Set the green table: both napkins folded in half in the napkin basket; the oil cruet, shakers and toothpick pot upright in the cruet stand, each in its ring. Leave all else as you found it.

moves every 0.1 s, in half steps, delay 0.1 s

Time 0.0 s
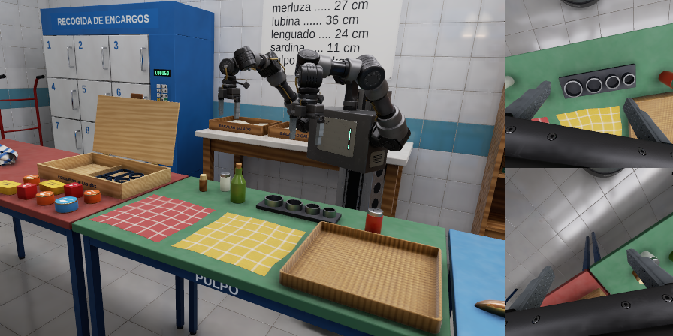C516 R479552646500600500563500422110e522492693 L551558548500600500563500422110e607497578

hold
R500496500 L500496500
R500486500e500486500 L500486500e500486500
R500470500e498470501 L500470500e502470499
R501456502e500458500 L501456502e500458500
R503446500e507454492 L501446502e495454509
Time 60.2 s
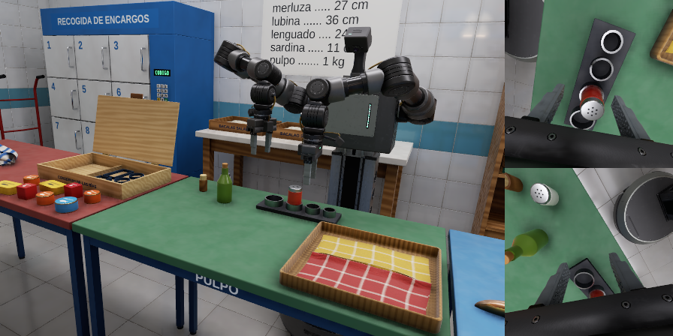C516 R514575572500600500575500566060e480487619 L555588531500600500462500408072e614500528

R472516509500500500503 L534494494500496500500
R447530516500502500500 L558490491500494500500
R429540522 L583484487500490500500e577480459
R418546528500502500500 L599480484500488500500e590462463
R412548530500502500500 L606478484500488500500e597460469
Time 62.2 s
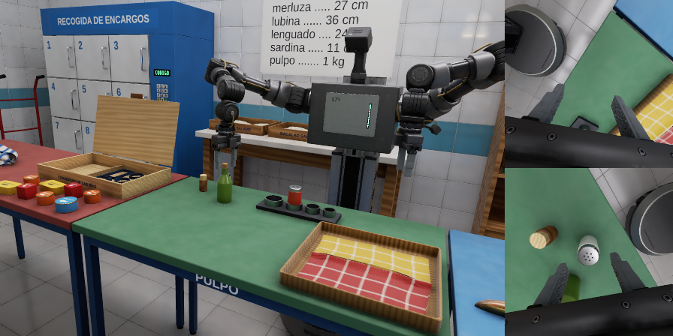C516 R481594582500600500577500564063e466503638 L628575520499600500489500401072e687485516

R500508500
R500522500
R500540500
R500552500
R500556500500502500500
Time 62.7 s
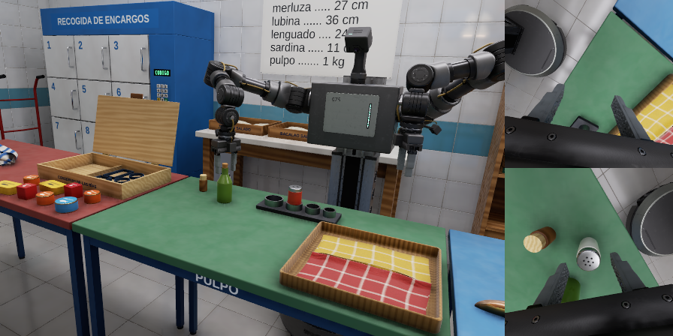C516 R481601582500600500577500564063e466508636 L628575520499600500490500401072e687485516

R500552500
R500538500500500500500
R500522500
R501510502
hold
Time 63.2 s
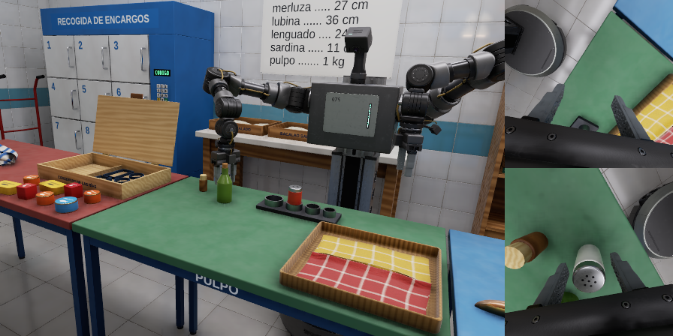C516 R481610582500600500577500564063e465513634 L628575520499600500490500401072e687485516

hold
R500498500500500500463
hold
hold
hold
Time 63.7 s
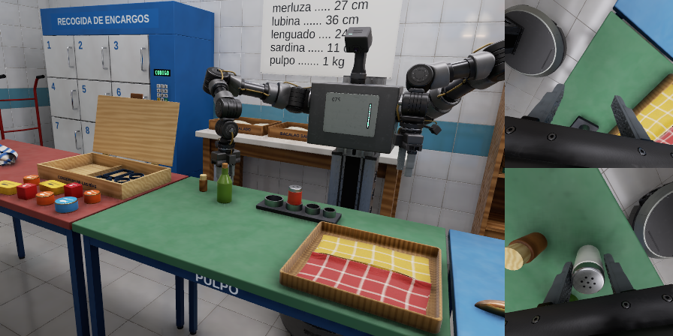C516 R481610582500600500577500564040e465513634 L628575520499600500490500401072e687485516

hold
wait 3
R502484499
R506466495500498500500
R519446485500496500500
R533434474500494500500
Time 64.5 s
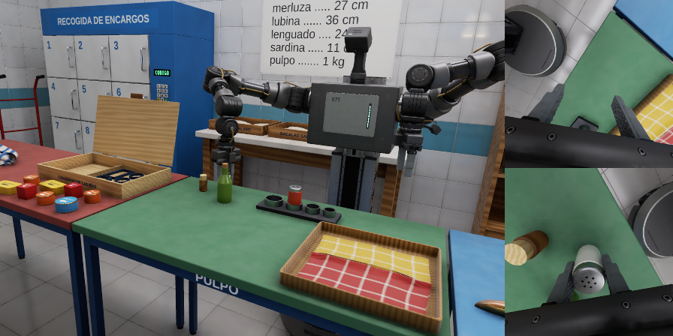C516 R481605582500600500576500565039e466510634 L628575520500600500490500401072e687485516

R556438457500490500500
R573452447500488500500
R582462437500488500500e542464420
R586468434500488500500e548466418
R587470433500486500500e552472417
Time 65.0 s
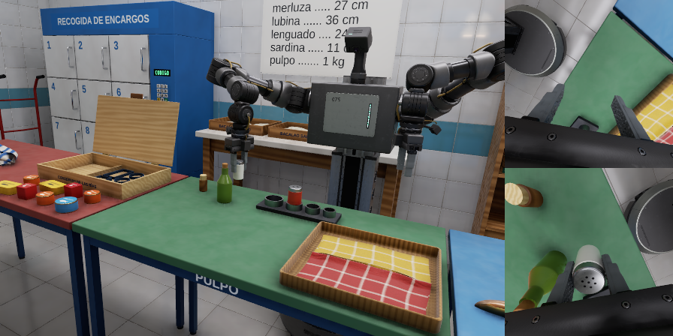C516 R498592569500600500570500571039e475500618 L628575520500600500490500401072e687485516

R588470435500486500500e556476419
R588470435500488500500e560480421
R587472433499488498500e566482424
R587474433499488498500e569480432
R587474433500486500500e576482432
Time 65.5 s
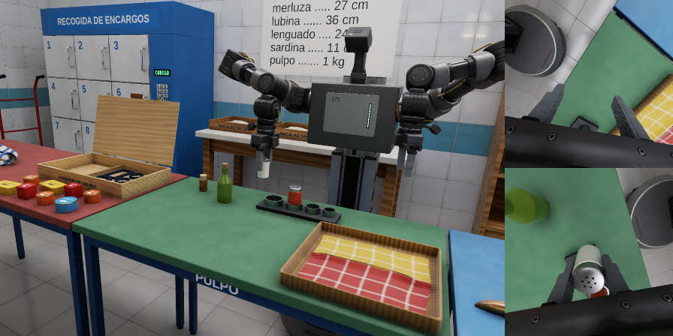C516 R521585551500600500561500579039e491494597 L628575520500600500490500401072e687485516

R588480435500486500500e578488435
R590486433500488500500e582492437
R590492431499488498500e588500437
R587498433499488498500e587506443
R581506438499488498500e587510449
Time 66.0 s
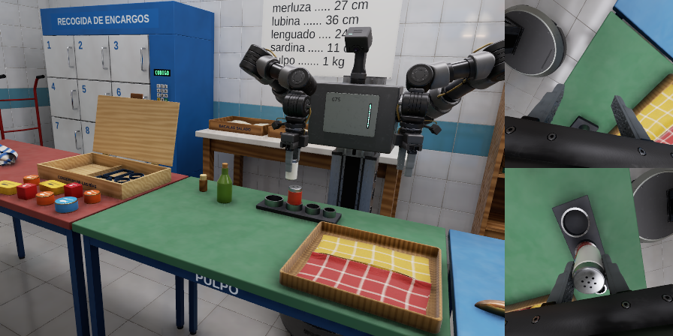C516 R545581533500600501552499586039e514493580 L628575520499600500490500401072e687485516

R567516449498490501500
R546532465498494501500
R524548482
R508558494
R500558500
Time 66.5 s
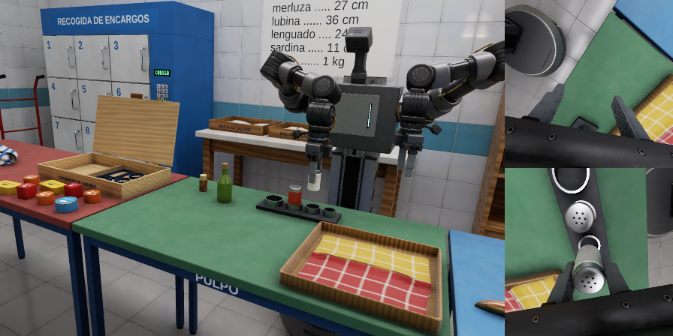C516 R558589523500600500546500589039e526501572 L628575520499600500490500401072e687485516

R498546501
R498530501500498500500
R500514500
hold
hold
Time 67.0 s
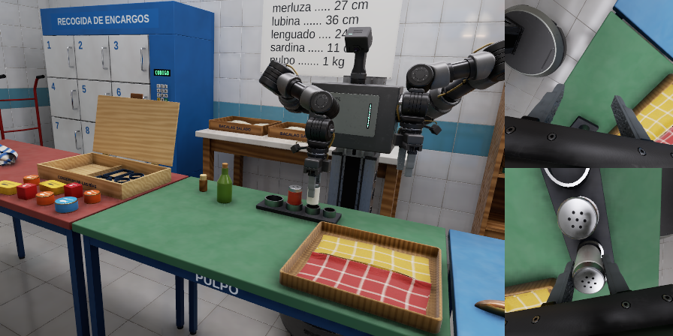C516 R558598523500600500546500589039e525506571 L628575520499600500490500401072e687485516

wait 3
R501502502
R502506503
R504510502
R503510500
R500510500
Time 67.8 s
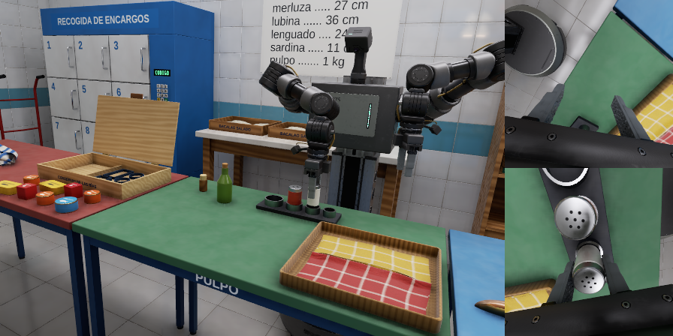C516 R559600524500600500546500589039e525507570 L628575520499600500490500401072e687485516

R500510500
R500510500
R500510500
R500510500
R501510502
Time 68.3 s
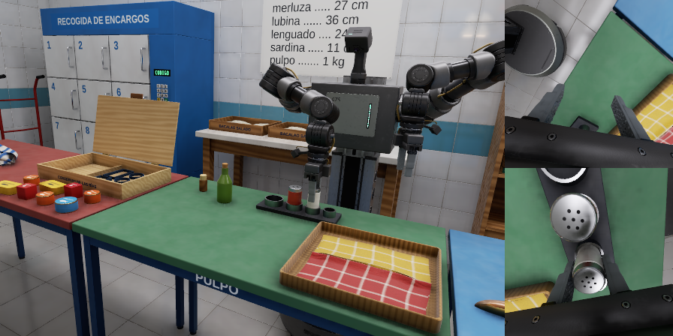C516 R558603524500600500546500589039e525509570 L628575520499600500490500401072e687485516

R501510502
R498510501
R498508501
R500508500
hold
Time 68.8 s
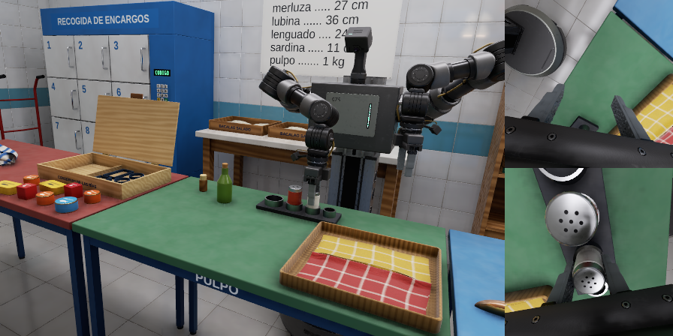C516 R558605524500600500546500589039e525511569 L628575520499600500490500401072e687485516

R500502500
hold
hold
R500500500500500500525
hold
hold
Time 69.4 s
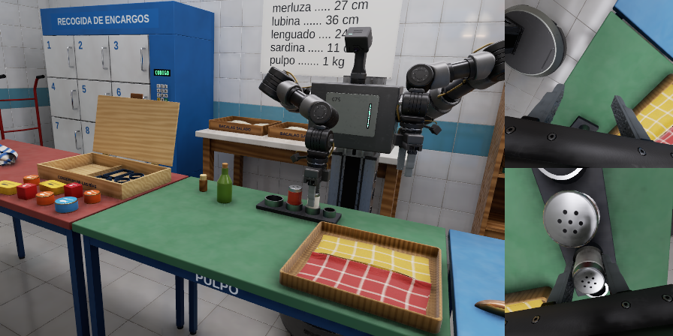C516 R558606524500600500546500589049e525511569 L628575520499600500490500401072e687485516

hold
hold
hold
R500484500
R498464501
R492440503
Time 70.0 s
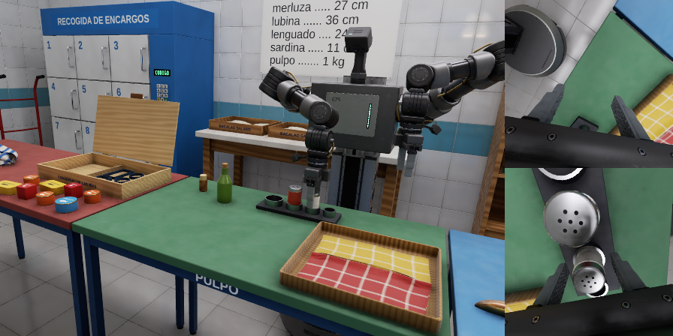C516 R558604524500600500546500589064e525509570 L628575520499600500490500401072e687485516

R483428508500500500496e487446520
R464432515e470442530
R438444525500500500494
R417462533
R402474537
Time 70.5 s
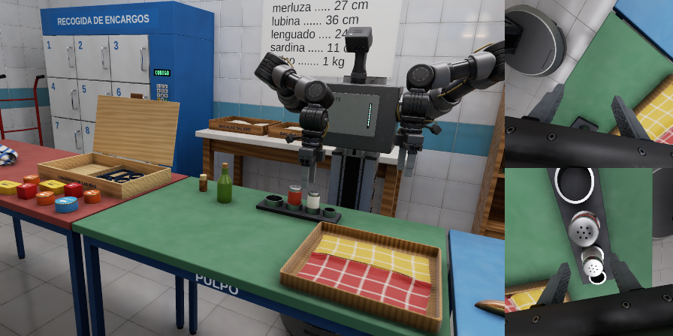C516 R549588527500600500545500589058e515497578 L628575520499600500490500401072e687485516

R396480539
R398480538500502500495
R399480540
R399482540e442482559
R395480540
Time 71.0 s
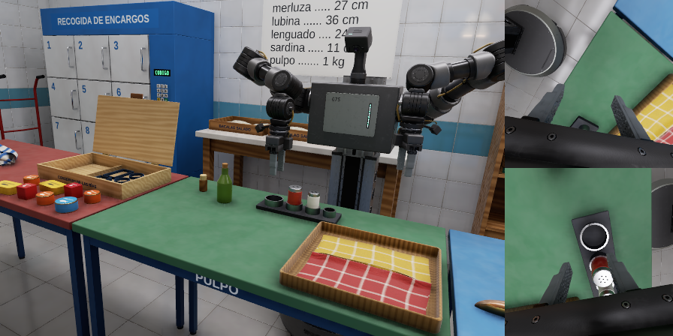C516 R522582538500600500546500589053e496493593 L628575520499600500490500401072e687485516

R398480541500500500496
R399482540
R398482538
R404484536e471490548
R412486533
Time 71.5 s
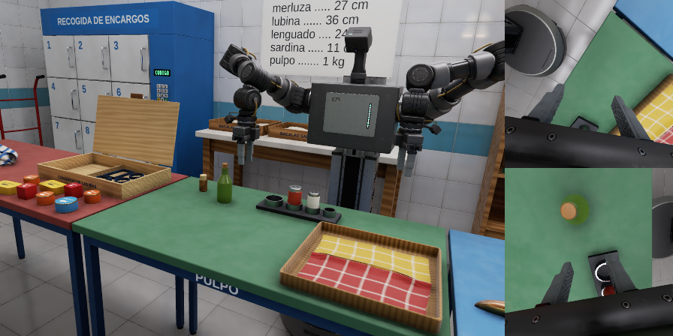C516 R495578548500600499546500589049e484491608 L628575520499600500490500401072e687485516

R432490527
R456496518
R479498509
hold
hold
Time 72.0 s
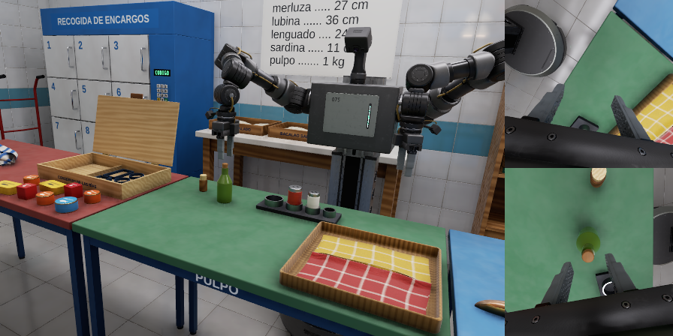C516 R482576553500600499546500589049e481491614 L628575520499600500490500401072e687485516

R502500499
R500502500
R500510500
R502520499
R502534499
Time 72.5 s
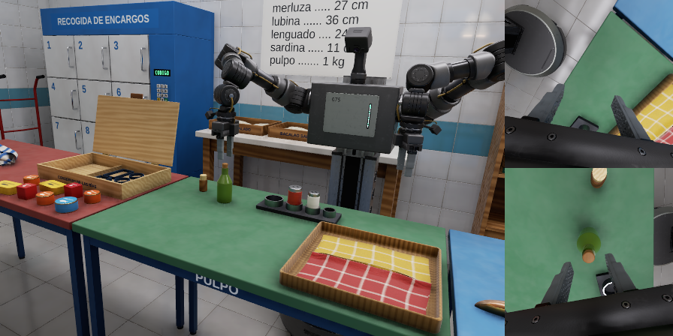C516 R482577553500600500546500589049e481492613 L628575520499600500490500401072e687485516

R500546497500498500500
R500552497
R500548500
R500534500
R500520500
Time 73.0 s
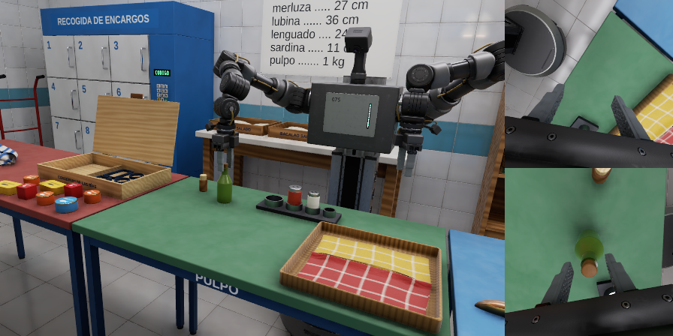C516 R482589552500600500545500589049e479499611 L628575520499600500490500401072e687485516

R500508500
hold
hold
R500500500500500500461
hold
hold
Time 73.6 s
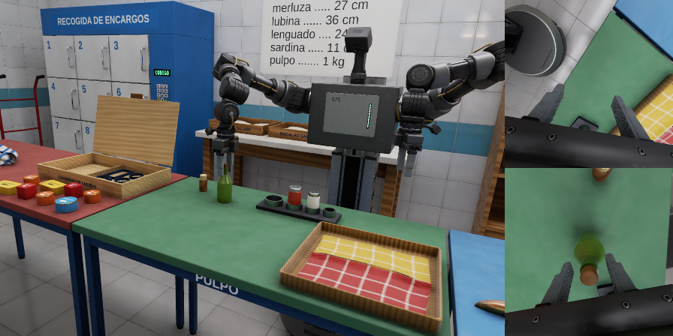C516 R482591552500600500546500589043e479500611 L628575520499600500490500401072e687485516

hold
hold
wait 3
R504488499
R512476499e510478497
R530462492
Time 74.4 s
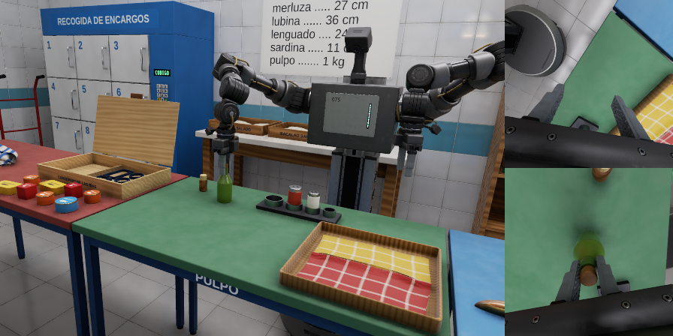C516 R483590552500600500546500589024e479498611 L628575520500600500490500401072e687485516

R550452487
R571454481
R586458474
R593468474
R596472474
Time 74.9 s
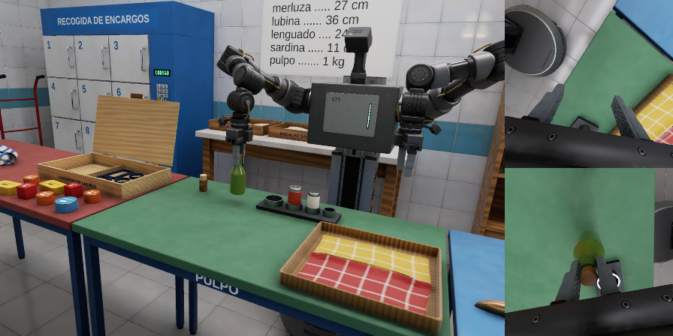C516 R499579547500600500546500589024e487491605 L628575520500600500490500401072e687485516

R599480474e547482456
R596490474e550488454
R583500477e543498457
R567508482502500499500e535506463
R540512490e522506476
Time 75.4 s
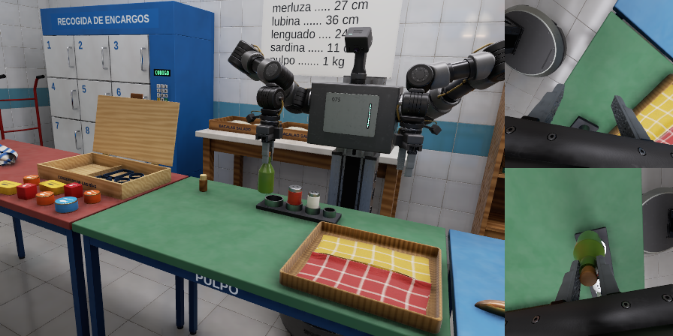C516 R523576541500600500546500589024e498489594 L628575520499600500490500401072e687485516

R521512494
R507506500
hold
hold
hold
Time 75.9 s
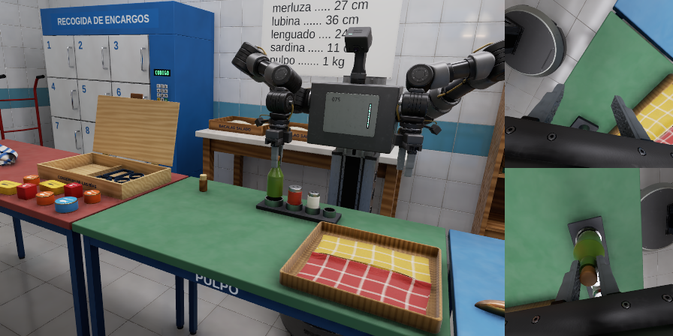C516 R527579540500600500546499589024e499490592 L628575520499600500490500401072e687485516

R500500500
R500504500
R500508500
R500510500
R500510500
R500508500
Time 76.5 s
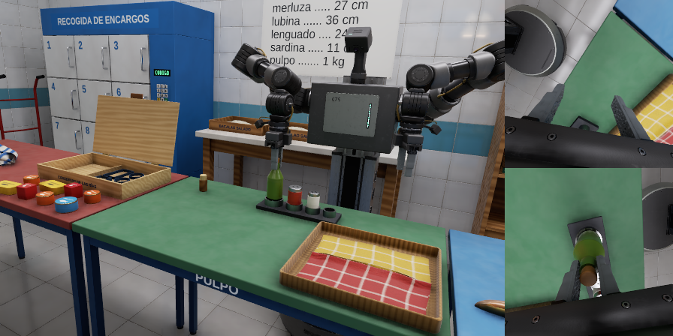C516 R527581540500600500546499589024e499492591 L628575520499600500490500401072e687485516

R500508500
R501508502
R501510502
R500510500
R500508500
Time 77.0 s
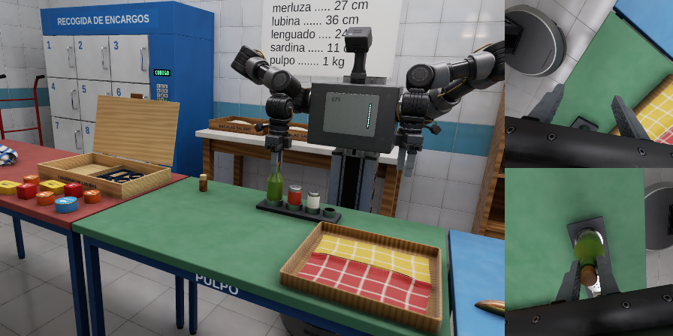C516 R527584540500600500546500589024e499494591 L628575520499600500490500401072e687485516

R500508500
R501508502
R501510502
R500506500
R500502500
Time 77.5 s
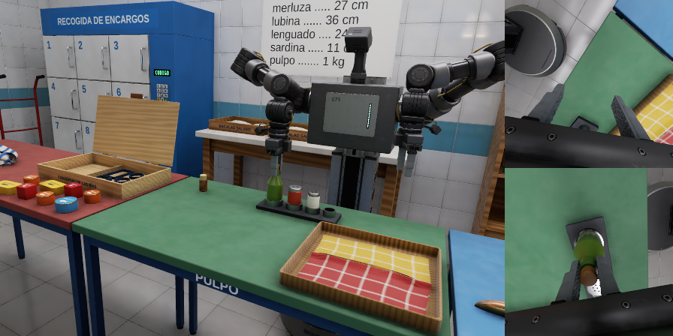C516 R527587540500600500546500589024e498495590 L628575520499600500490500401072e687485516

hold
hold
R501502502500500500524
hold
hold
hold
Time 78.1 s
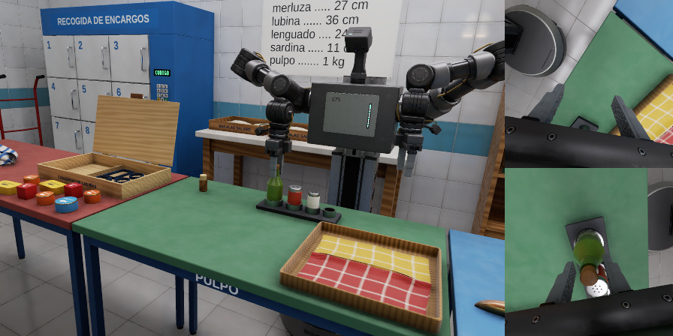C516 R527587540500600500546500589048e498496590 L628575520499600500490500401072e687485516

hold
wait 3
R500484500
R498466501
R492446503
R485436509500500500503
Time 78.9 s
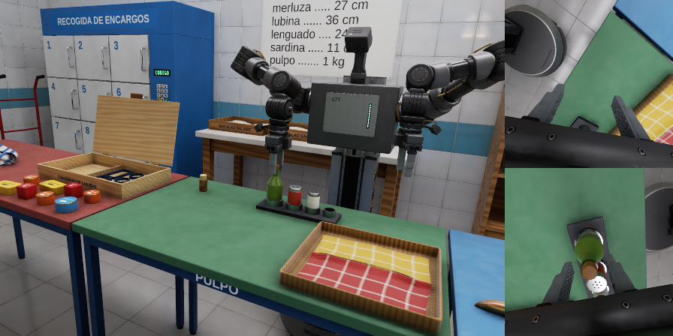C516 R527581540500600500546500589048e498492592 L628575520499600500490500401072e687485516

R464450522
R443476534e465480547
R421504545e451496555
R412522550e444510558
R409532552e439520562
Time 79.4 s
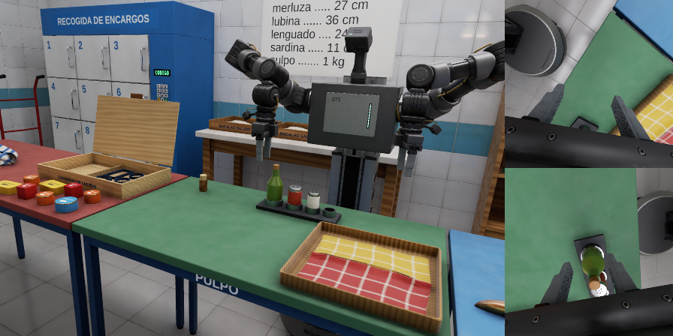C516 R511576549500600500546500589051e489489604 L628575520499600500490500401072e687485516

R411532551e445522560
R412534553500500500503e449524559
R410534554e453524561
R409532552
R409532552500502503503
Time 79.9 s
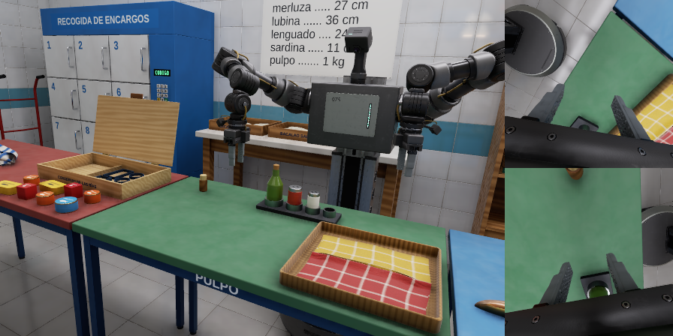C516 R487585563501600500546500589054e475495620 L628575520499600500490500401072e687485516

R411532551
R411532551500500500500
R414532549
R421530545
R441522535e483526531
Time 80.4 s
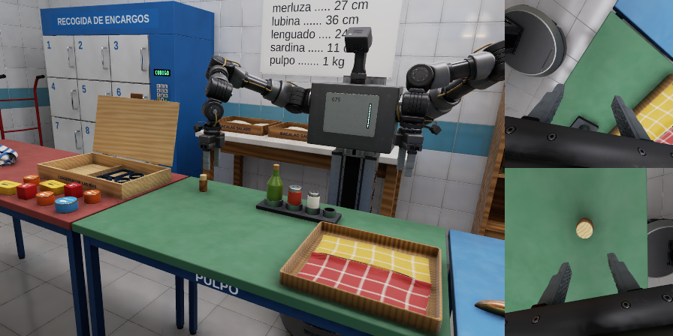C516 R464594576501600500546500589056e468503633 L628575520499600500490500401072e687485516

R464514522
R483506511
hold
hold
hold
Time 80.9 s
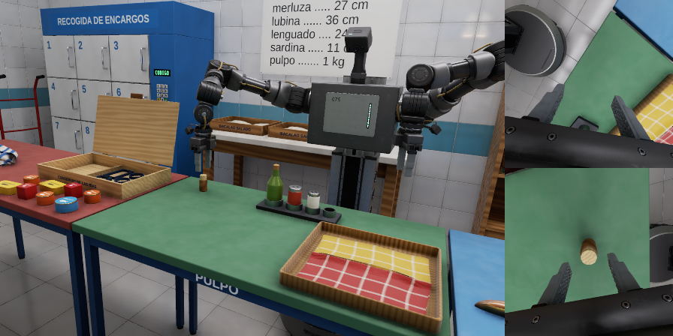C516 R459595579500600500546500589056e466505636 L628575520499600500490500401072e687485516

R500508500
R500520500
R502536499
R502548499
R502552499e492542493
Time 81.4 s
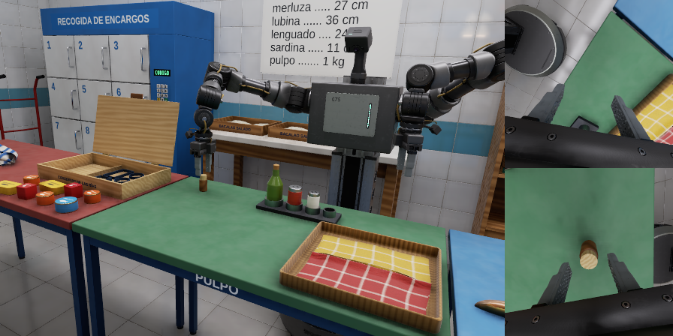C516 R459602579500600500546500589056e466509635 L628575520499600500490500401072e687485516

R500550500e492542496
R498536501
R500520500
hold
R502502499
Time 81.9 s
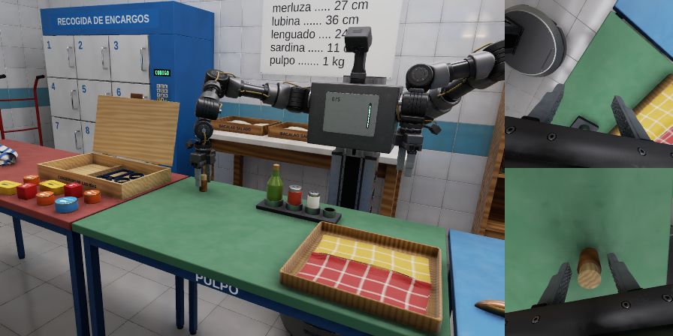C516 R459611579500600500546500589056e464515634 L628575520499600500490500401072e687485516

R500500500
R500500500500500500463
hold
hold
hold
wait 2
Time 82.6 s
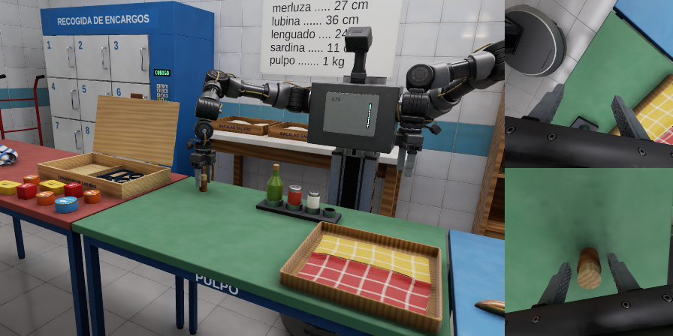C516 R459611579500600500546500589044e465515634 L628575520499600500490500401072e687485516

hold
hold
hold
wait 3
R506488501
R513476500
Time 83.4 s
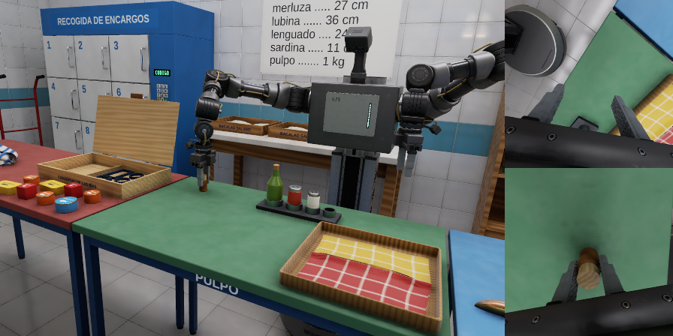C516 R460610579500600500546500589031e465515634 L628575520499600500490500401072e687485516

R533466497
R556462495
R580462489
R596468487
R605472482e516476465
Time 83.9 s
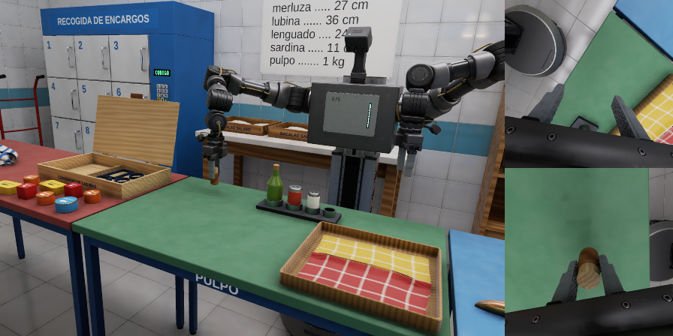C516 R476601577500600500546500589031e466510633 L628575520499600500490500401072e687485516

R605474480e522472453
R602474475
R601472470
R603472466
R600472463
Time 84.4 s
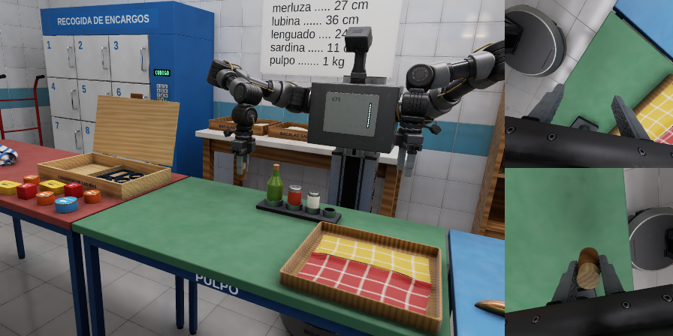C516 R503594570500600500546500589031e473504618 L628575520500600500490500401072e687485516

R598474460e551472428
R596474457e560466427
R595472453e571454428
R591472448500500500500e575460430
R590472443e576472434
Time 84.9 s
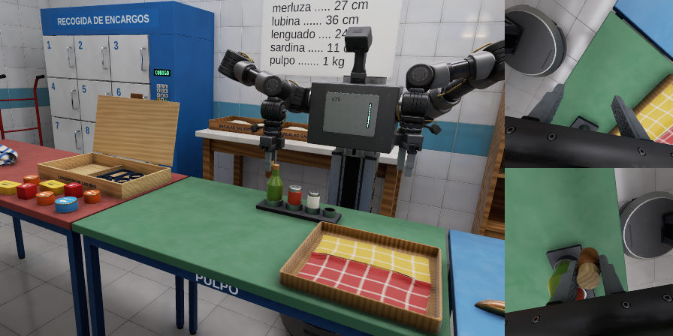C516 R528587558499600500546500589031e489494599 L628575520499600500490500401072e687485516

R588474440e575482437
R585480437e578488438
R583486434e581496441
R582492429e585502443
R580496423e590508443
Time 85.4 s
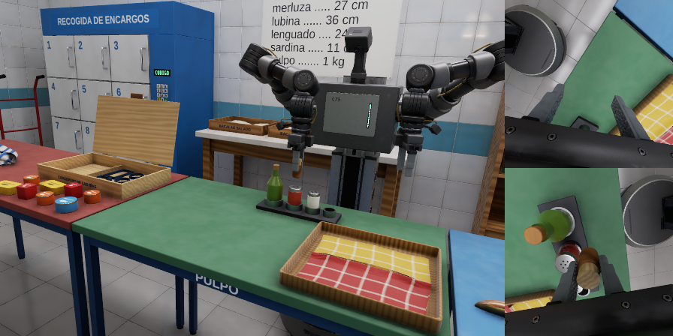C516 R551582541500600501546500589031e511492583 L628575520500600500490500401072e687485516

R576502422e593512447
R573506421e596518451
R562512427e592522459
R553520434
R536534452
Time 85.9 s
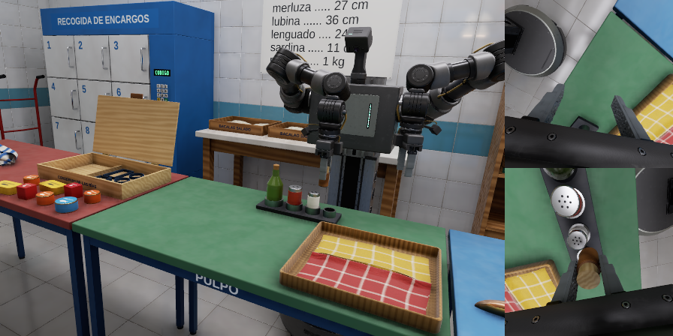C516 R569584521500600501546499589031e535497571 L628575520499600500490500401072e687485516

R521546471
R506554488
R499556498
R498544501
R500528500
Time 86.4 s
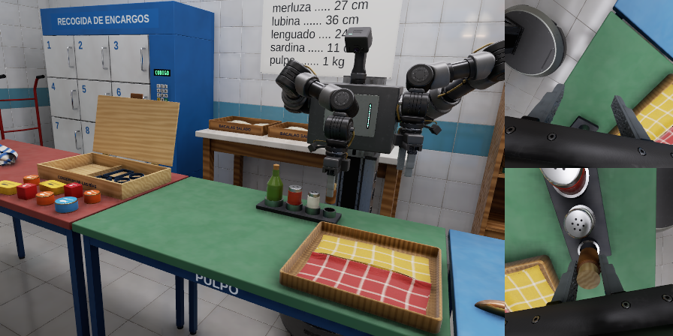C516 R571597517500600500546500589031e540507567 L628575520499600500489500401072e687485516

R500512500
hold
R498500501
hold
hold
hold
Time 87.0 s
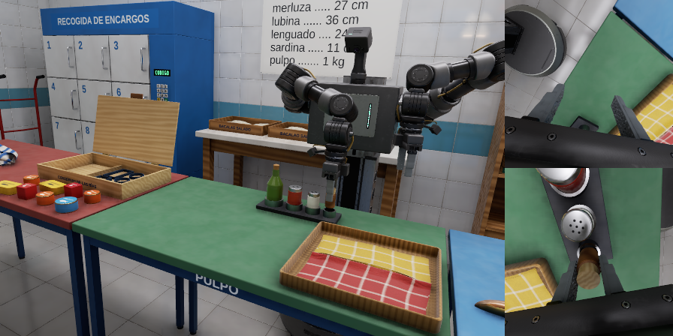C516 R571599517500600500546500589031e539508566 L628575520499600500490500401072e687485516

R500502500
R500506500
R500510500
R500510500
R500510500
R498510501
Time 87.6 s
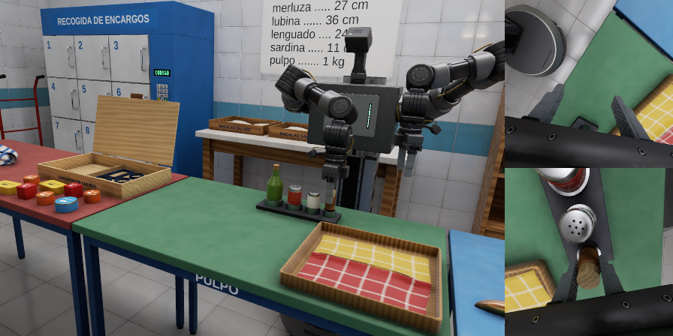C516 R571601517500600500546500589031e540509566 L628575520499600500490500401072e687485516

R498510501
R500510500
R500510500
R500510500
R501510502
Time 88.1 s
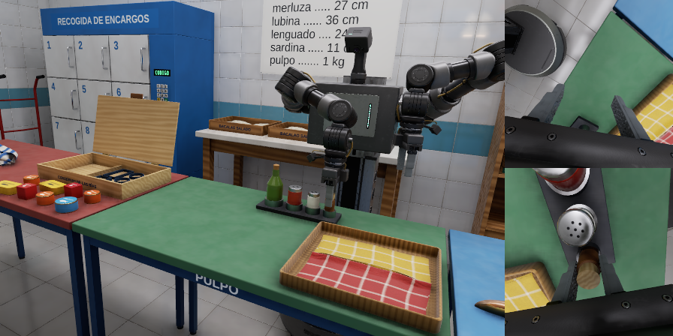C516 R571604517500600500546500589031e539511566 L628575520499600500490500401072e687485516

R501510502
R500510500
R500510500
R500508500
hold
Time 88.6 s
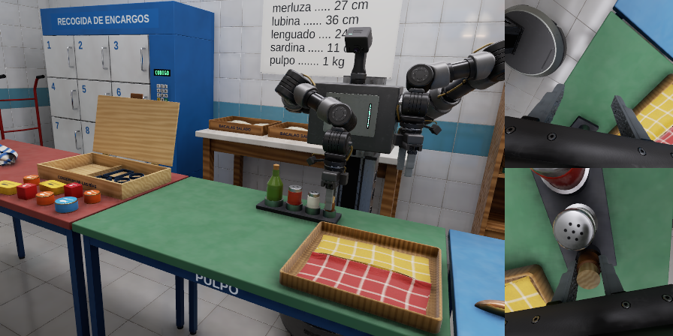C516 R571607517500600500546500589031e540513565 L628575520499600500490500401072e687485516

hold
R498502501500500500525
hold
hold
hold
R500500500
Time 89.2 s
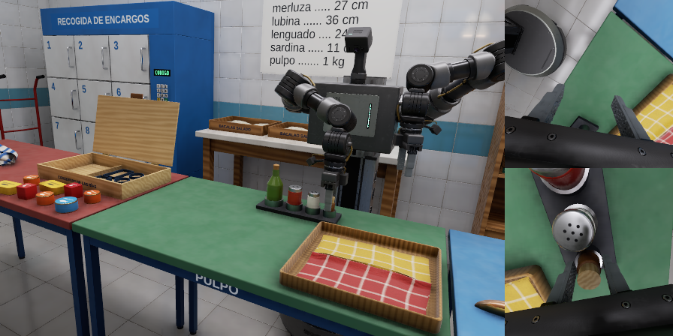C516 R571607517500600500546500589054e539513565 L628575520499600500490500401072e687485516

hold
hold
hold
R500484500
R500466500
R502438503
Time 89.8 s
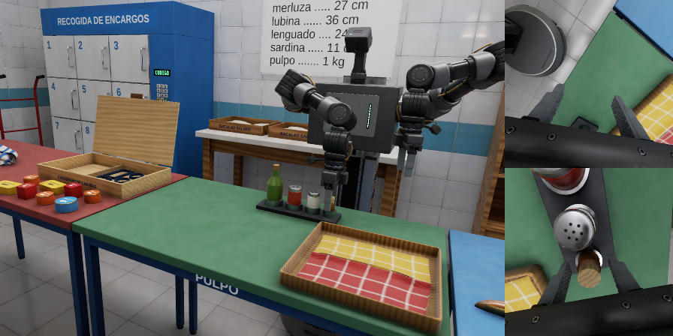C516 R571604517500600500546500589056e539511566 L628575520499600500490500401072e687485516

R505418509
R507404520
R512402529
R517406535e498424530
R518416537e503422533
